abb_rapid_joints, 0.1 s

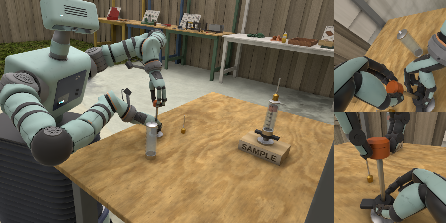R joints 84 56 -67 133 51 -85 159, 512 -6 40, 19 70 -69, 97 -26 0, 13, tips 16 21 104, 16 56 106, 5 38 53. L joints 121 56 -77 114 104 -75 71, 511 0 136, -1 1 -100, -76 65 1, 19, tips 14 -24 104, 20 -55 105, 5 -56 105. Torso joints 113. Base. Camera 770 -837 480, -23 89 -39, 96 27 5
T_ROB_R: MoveAbsJ [83.6,55.5,-66.5,133.4,51.3,-84.9,158.9], vmax, fine, tool0;
T_ROB_R: g_MoveTo 12.8;
T_ROB_R: Set_thumb [16.0,21.4,104.2];
T_ROB_R: Set_index [16.2,56.0,105.8];
T_ROB_R: Set_middle [5.4,37.7,53.1];
T_ROB_L: MoveAbsJ [120.9,56.2,-77.1,113.5,104.2,-74.9,70.7], vmax, fine, tool0;
T_ROB_L: g_MoveTo 19.0;
T_ROB_L: Set_thumb [13.8,-24.0,104.1];
T_ROB_L: Set_index [19.8,-55.1,104.9];
T_ROB_L: Set_middle [5.0,-56.0,105.2];
Set_torso [112.8];
Set_base [0.0,0.0,0.0];

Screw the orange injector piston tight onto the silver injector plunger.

T_ROB_R: MoveAbsJ [83.4,55.2,-66.8,133.1,51.0,-84.8,158.8], vmax, fine, tool0;
T_ROB_R: g_MoveTo 0.0;
T_ROB_R: Set_thumb [15.1,41.6,97.7];
T_ROB_R: Set_index [16.6,33.9,96.9];
T_ROB_R: Set_middle [5.4,37.7,53.0];
T_ROB_L: MoveAbsJ [111.0,55.8,-67.3,105.5,120.1,-71.8,26.5], vmax, fine, tool0;
T_ROB_L: g_MoveTo 4.1;
T_ROB_L: Set_thumb [13.4,-35.9,100.8];
T_ROB_L: Set_index [18.9,-49.2,103.2];
T_ROB_L: Set_middle [5.5,-49.4,102.5];
